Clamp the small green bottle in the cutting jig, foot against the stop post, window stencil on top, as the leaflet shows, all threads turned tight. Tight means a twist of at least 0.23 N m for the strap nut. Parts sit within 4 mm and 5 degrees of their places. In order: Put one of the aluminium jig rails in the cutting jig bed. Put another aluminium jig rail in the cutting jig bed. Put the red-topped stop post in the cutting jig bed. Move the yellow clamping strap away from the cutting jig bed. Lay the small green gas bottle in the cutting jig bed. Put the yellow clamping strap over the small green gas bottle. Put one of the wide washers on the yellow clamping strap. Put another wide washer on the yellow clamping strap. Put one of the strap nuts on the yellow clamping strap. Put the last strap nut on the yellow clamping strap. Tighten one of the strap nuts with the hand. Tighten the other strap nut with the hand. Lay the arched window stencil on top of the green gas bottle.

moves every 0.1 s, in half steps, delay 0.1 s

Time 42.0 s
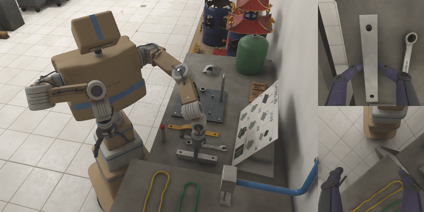C541 R434720436500600500587500549126t500426646i500574647e381643437 L530760454500600500527500596023t500519645i500480645e516674505

L497466505
L497488505
hold
hold
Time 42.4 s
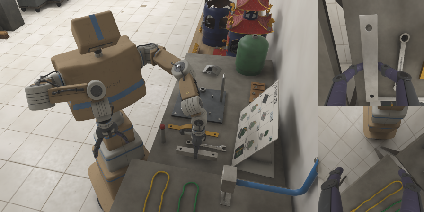C541 R434720437500600500587500549126t500426646i500574647e381643437 L530755454500600500527500596023t500519645i500480645e516670505

L509472543494472508500e564478552
L522450579487444518500e616456613
L528438603481430523500e626462652
L521444605482430526500e599488658
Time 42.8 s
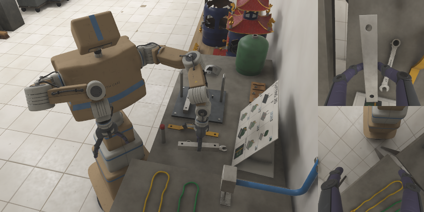C541 R434720436500600500587500550126t500426646i500574647e381643437 L533749463493600493502507600023t500519645i500480645e529665517

L519444609479430527500e583506678
L519452611477434526500e557520684
L519456619476436524500e531532693
L517462622478438521500e506540690
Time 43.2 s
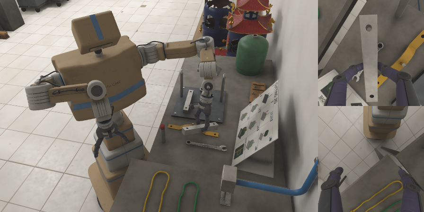C541 R434720437500600500587500549126t500426646i500574647e381643437 L538739485484595471453518586023t500519645i500480645e547666554

L517472622480444518500
L519478619485450514500
L523486621498454510500
L524492615507460507500
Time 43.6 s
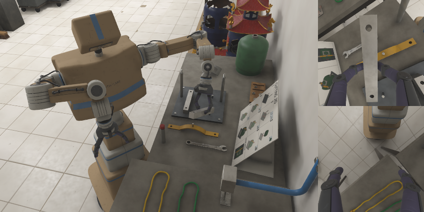C541 R434720437500600500587500549126t500426646i500574647e381643436 L543734510489588454421521558023t500519645i500480645e544674591

L523498589514470505500
L520502565518480503500
L518504554519484501500
L518504551519486501500
